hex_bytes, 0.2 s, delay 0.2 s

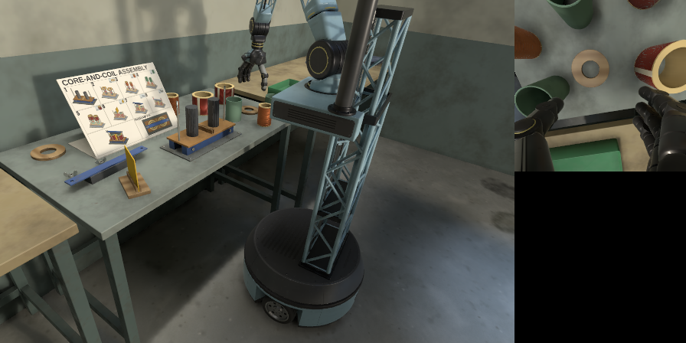R 19 469 1660, -2 100 2, -70 -3 71, 128, tips 0 -77 176, 30 74 178, 0 74 178, -30 74 178. Base. Camera 1394, 4 53 85, 100 -8 0

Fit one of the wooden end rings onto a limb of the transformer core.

86A7B69BB7FD7F98E7285800800800800800800800800800800800800800800800
